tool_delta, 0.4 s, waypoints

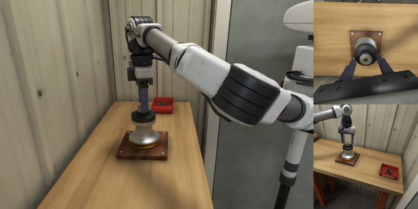R -46 238 645, 0 100 0, 18 0 -98, 60. Camera 1249, 0 35 94, 100 1 0

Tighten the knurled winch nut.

R532508437501500500500
